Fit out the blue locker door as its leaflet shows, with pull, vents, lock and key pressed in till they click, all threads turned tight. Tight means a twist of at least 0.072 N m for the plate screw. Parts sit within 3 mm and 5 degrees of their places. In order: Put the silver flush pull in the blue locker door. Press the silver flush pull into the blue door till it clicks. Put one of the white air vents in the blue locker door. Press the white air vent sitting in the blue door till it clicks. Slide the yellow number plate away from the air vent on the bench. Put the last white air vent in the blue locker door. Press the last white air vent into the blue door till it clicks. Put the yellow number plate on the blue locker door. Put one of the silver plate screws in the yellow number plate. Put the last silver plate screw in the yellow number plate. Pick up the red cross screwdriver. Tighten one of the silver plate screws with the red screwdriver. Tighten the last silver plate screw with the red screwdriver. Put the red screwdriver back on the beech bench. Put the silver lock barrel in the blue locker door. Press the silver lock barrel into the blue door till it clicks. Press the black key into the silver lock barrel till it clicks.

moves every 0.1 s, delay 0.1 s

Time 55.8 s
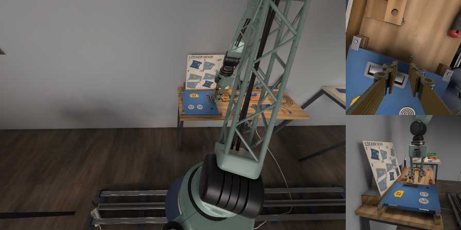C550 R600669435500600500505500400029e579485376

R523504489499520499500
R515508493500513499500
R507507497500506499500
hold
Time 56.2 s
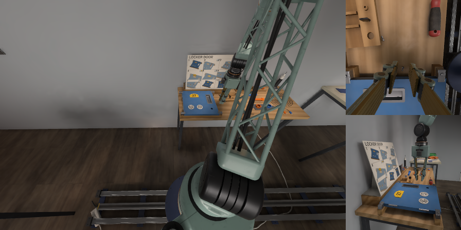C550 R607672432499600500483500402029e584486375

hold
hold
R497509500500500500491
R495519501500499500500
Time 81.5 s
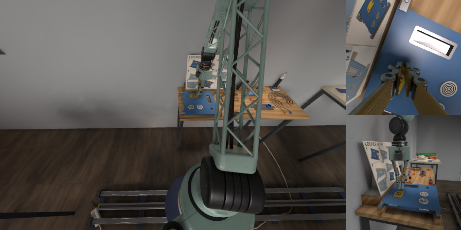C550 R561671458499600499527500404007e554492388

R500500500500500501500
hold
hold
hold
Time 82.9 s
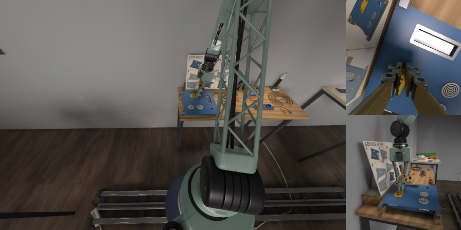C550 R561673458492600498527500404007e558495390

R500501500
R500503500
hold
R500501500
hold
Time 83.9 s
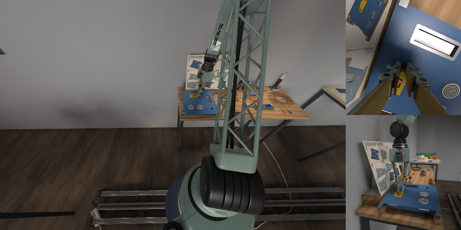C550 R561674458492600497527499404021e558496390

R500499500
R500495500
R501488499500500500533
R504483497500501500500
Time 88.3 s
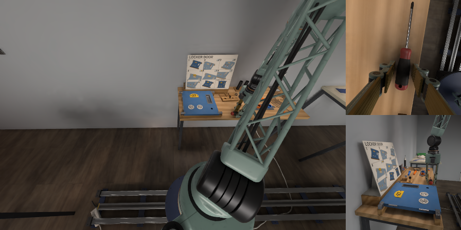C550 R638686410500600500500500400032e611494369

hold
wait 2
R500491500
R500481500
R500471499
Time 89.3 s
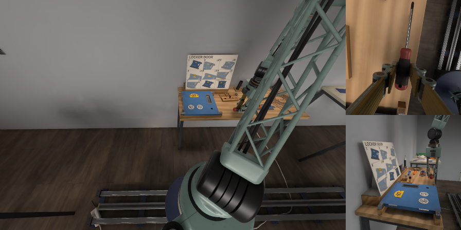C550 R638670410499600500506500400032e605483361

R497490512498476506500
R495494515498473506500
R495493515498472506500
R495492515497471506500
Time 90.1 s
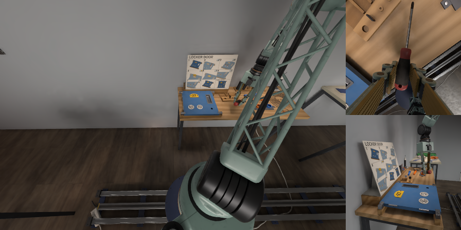C550 R634662423487598484578500438032e604491370

R495494515494472503500
R496493515494471502500
R496493515494471502500
R496493515494471501500
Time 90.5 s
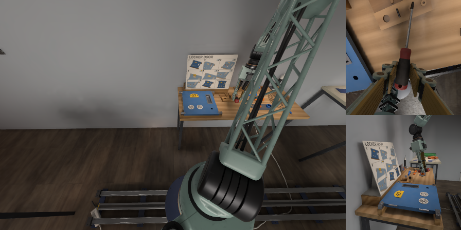C550 R632660428492596472596500472032e599497379

R496493515493471500500
R495493515493472499500
R495493515493472498500
R496493514494471497500
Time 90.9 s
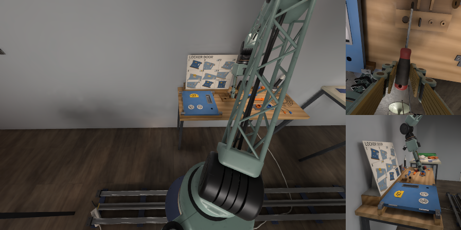C551 R630657435505592461599500515032e590501386

R496493516494471497500
R496493515494471496500
R495493515495471496500
R495492515495471495500
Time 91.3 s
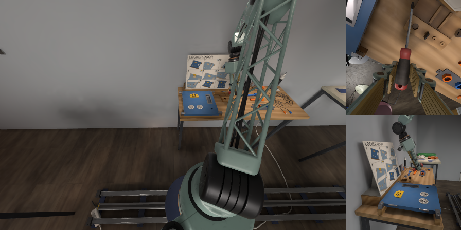C551 R629654442526588460583500556032e578501390

R496492516496471494500
R495493516496471494500
R495492515497471494500
R495492516498471493500
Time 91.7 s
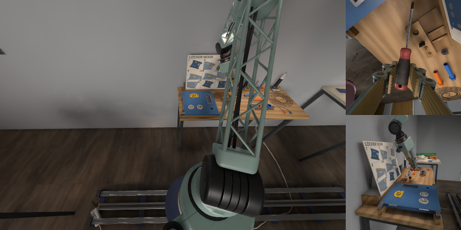C550 R627650448548582470551501586032e567497390

R496493515499471493500
R496498515500472493500
R496504513500474494500
R496514508500482497500
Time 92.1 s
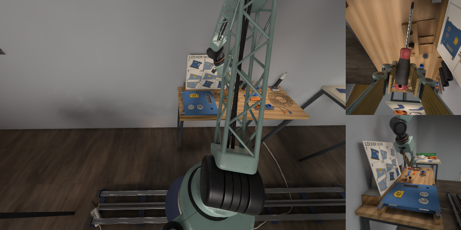C550 R625648455565576493511500599032e559492388

R496519503500492499500
R492513501500498502500
R485501500500500505500
R482488498500500510500
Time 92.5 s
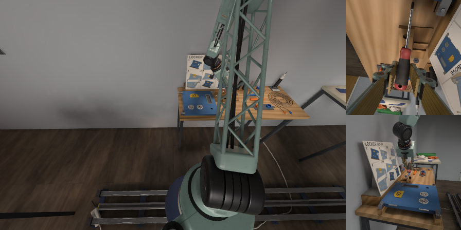C551 R622654457566575500499500600032e557493388

R481484499500500516500
R481482499500500519500
R481483500500500520500
R480485500500501520500
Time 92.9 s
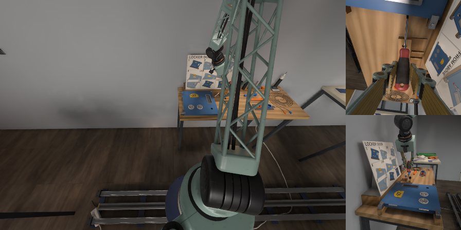C550 R613647457546589501498500600032e560483379

R479486500500501520500
R477489499500500520500
R478491500500500520500
R479493500499500519500
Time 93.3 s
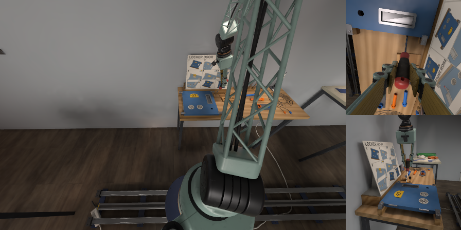C550 R603642457521598501498500600031e565478372

R481495500499500517500
R484497501500501514500
R489498500501501511500
R494499500501500507500
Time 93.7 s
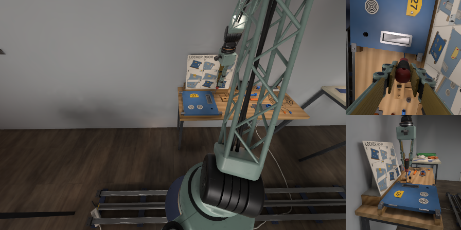C550 R597640457504600500499500600031e570478371

hold
R500500500500500502500
hold
hold
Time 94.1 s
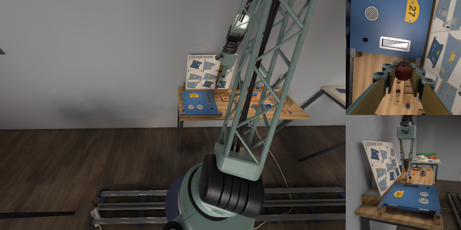C550 R596640457500600501499499600031e571478371

R502497500500500500490
R503494500500500500490
R501487500500499500490
R494481500500496500500
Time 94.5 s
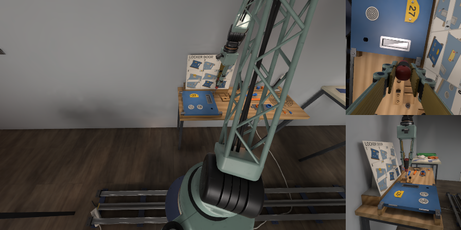C550 R597638456500600500498500600031e571477369

R479482500499486500500
R465489501499475500500
R456495501499469500500
R452495500499467500500
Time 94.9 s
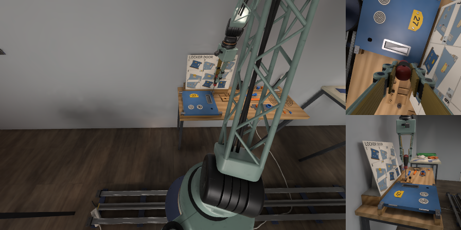C550 R583632457500600500466500594031e563473367

R451496501500467501500
R452497501499467502500
R452497500499466502500
R452497500499466502500
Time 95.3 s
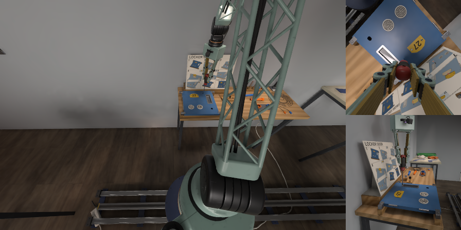C550 R565631457501600499428501570031e551472367

R454497500499468501500
R459499501499472501500
R471505501500480501500
R484511500500489502500
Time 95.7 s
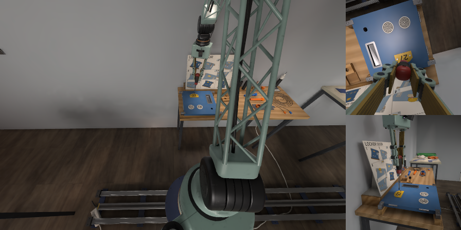C550 R546630457502600498405503531031e542471367

R494509500500495502500
R499503500
hold
hold
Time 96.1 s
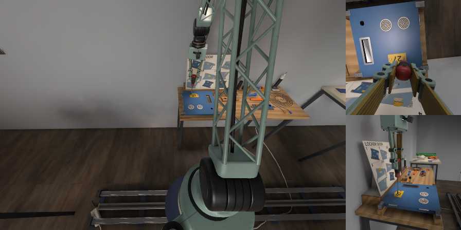C550 R543633457501600498403501524031e542472368

hold
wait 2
R500504501
R499507501
R499509501
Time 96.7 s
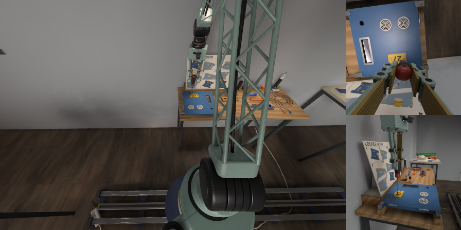C550 R543635458501600498403501524031e541473369

R500506500
R500506500
hold
hold
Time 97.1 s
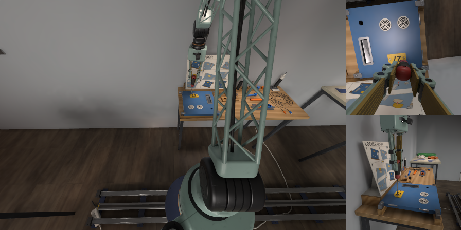C550 R543635458501600498403501524031e541474370

R500505499500518500500
R501504499500535500500
R501504499500541500500
R501504499500541500500
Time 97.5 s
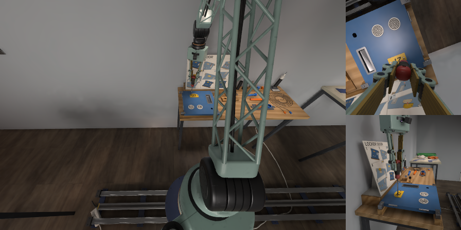C550 R543635458500600498421501561031e542473370

R500504500500541500500
R500504499500541500500
R499504499500541500500
R499504499500541500500
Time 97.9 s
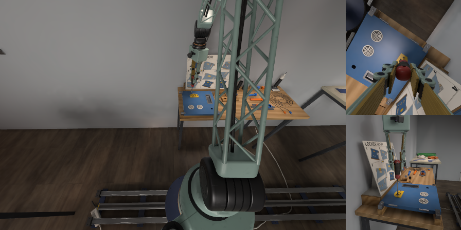C550 R543635457499600499478501598031e542473370

R499504500500541500500
R500504500500541501500
R500504500500541501500
R500504499500541500500
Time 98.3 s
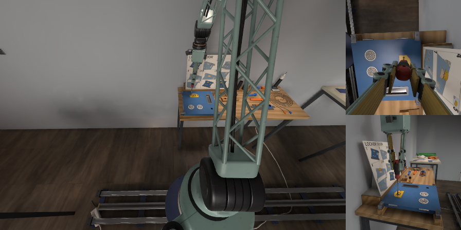C550 R543635458498600499532502595031e543473369

R499504499500541500500
R499504499501541500500
R500504500500541501500
R500504500500540501500
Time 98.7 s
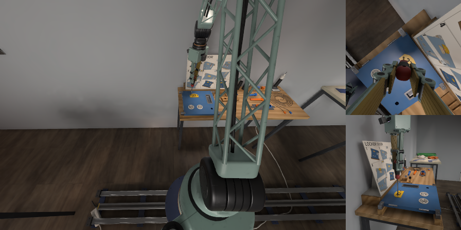C550 R543635457498600500585501553031e542472368

R499504500500540501500
R499504500501540500500
R499504501500539500500
R499504501500539501500
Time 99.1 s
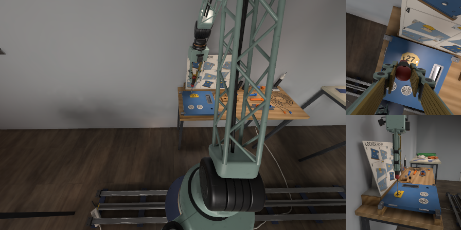C550 R543635457499600501600501504031e542472368

R500504500501539501500
R500504499501539500500
R499504501501539500500
R499504501501540500500
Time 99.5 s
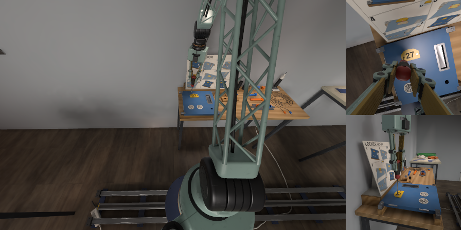C550 R543635457501600501581500441031e542472368

R500504501501540501500
R500504501501539501500
R500504500501539501500
R500504500501539500500
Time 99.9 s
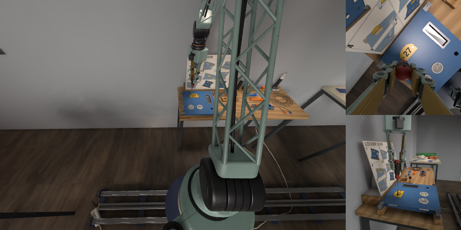C550 R543635457501600501541501409031e541472368

R500504501501539500500
R500504501501539501500
R501504501501539501500
R501504500501540500500
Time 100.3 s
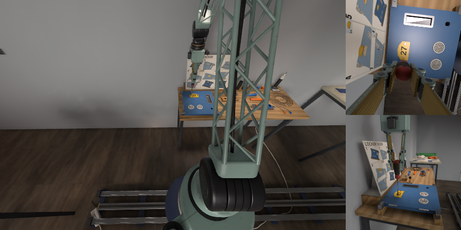C550 R543635458502600500476501403031e541472369

R500504501501541500500
R500504500501541500500
R501504500501541500500
R501504500501541500500
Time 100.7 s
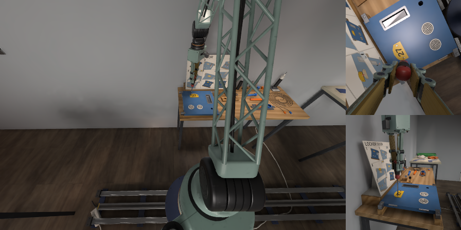C550 R543635458502600499424501435031e541473369

R500504500501541500500
R500504500501539500500
R500504500501526500500
hold
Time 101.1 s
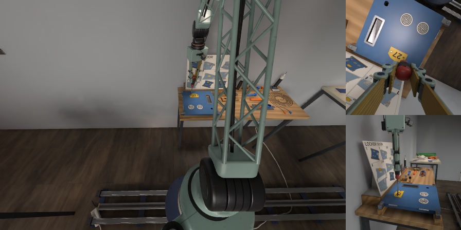C550 R543635458502600498403501474031e541473370

hold
hold
R501499500
R501496500500498500500
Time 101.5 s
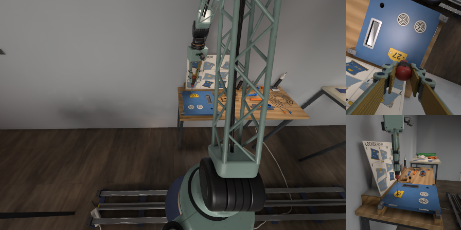C550 R543635457502600499403501475031e541473369

R500494500500483500500
R500496500500467500500
R500499500500461500500
R500500500500460500500
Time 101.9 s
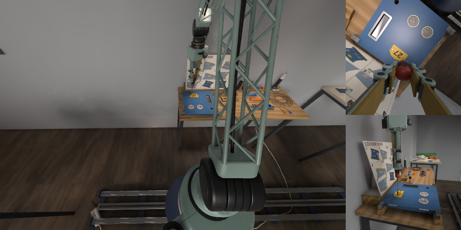C550 R543633458502600500421501439031e541472368

R499500500500460500500
R499499500500460500500
R500500500500460500500
R500500499500461500500
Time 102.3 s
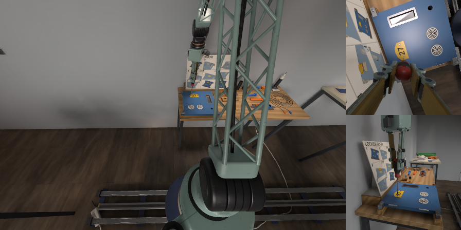C550 R543633458502600501471501404031e541472368

R500500499500462500500
R500499500500462500500
R500499500500461500500
R500500500500461500500
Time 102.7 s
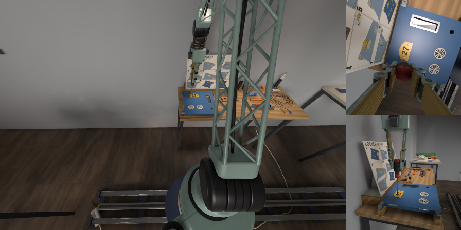C550 R543633457501600502536502407031e541471367

R501500500500461500500
R501500500499462500500
R500500500499462500500
R500500500500461500500
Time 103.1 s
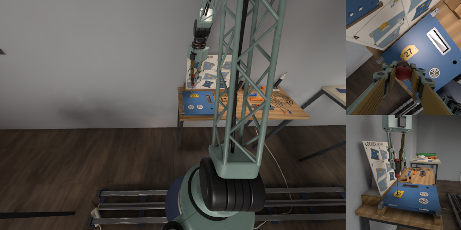C550 R543634457500600502577501437031e542471367

R500500500500461500500
R500499500500461501500
R500500500500461500500
R500500499500461500500
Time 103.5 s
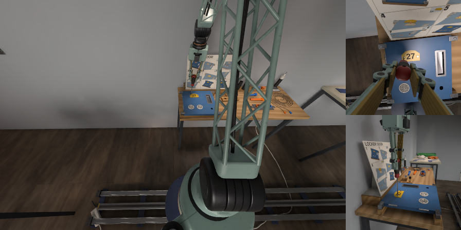C550 R543634457499600501600501499031e542471367

R500500500500462500500
R500500500500462500500
R500500500500461500500
R500500500500460500500
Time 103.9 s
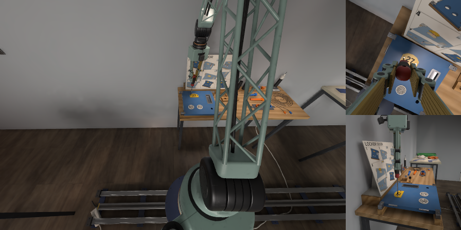C550 R543634457498600501584501555031e543472367

R501500500500460500500
R500500500500460500500
R500500500500460500500
R500500500500459500500
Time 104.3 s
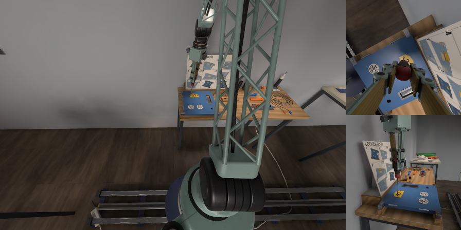C550 R543634457498600500544501590031e543472368

R500500500500459500500
R500500500500460500500
R500500500500460500500
R500502500500469500500
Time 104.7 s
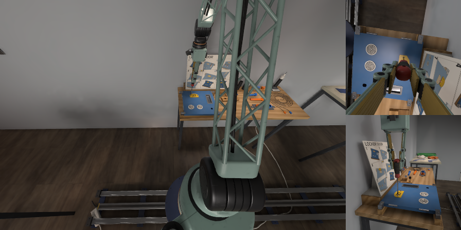C550 R543634457499600498477501597031e542473369

R500505500500485500500
R500506500
R500504500
R500504500
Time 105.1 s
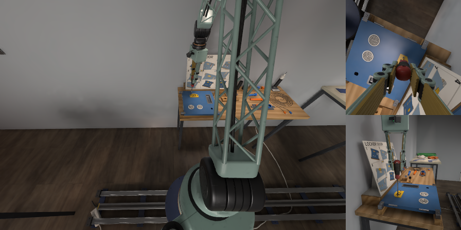C550 R543635457499600499470501595031e542473370

hold
hold
hold
R500504499500517500500
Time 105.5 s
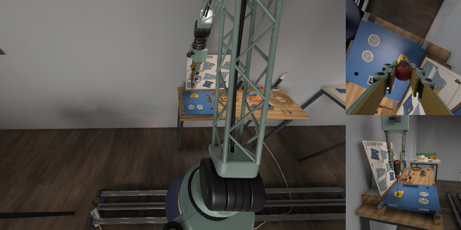C550 R543635458499600498473501596031e542473370

R500504499500534500500
R500504499500541500500
R500504500500542500500
R500504500500542500500
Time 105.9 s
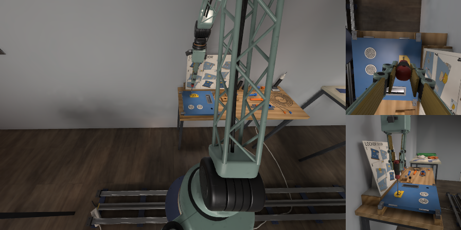C550 R543635457499600499533501594031e542473369

R500504500500541501500
R500504500500541501500
R499504500500541500500
R499504500500541500500
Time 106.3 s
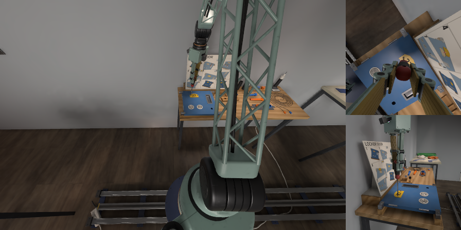C550 R543635457499600500581501558031e542472369

R499504500500541501500
R500504500500540501500
R500504500500540501500
R499504500500540501500
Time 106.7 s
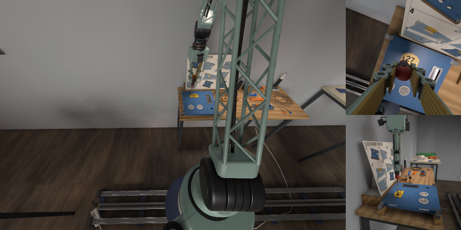C550 R543635457499600501600501510031e542472368

R499504501500540501500
R499504501500539500500
R500504500501539501500
R500504500501540501500
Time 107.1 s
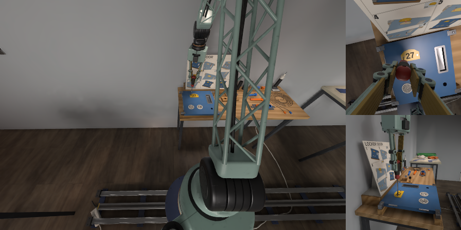C550 R543635457501600502588500453031e542472368

R500504501501540501500
R499504501500540500500
R500504501501540500500
R500504500501539501500
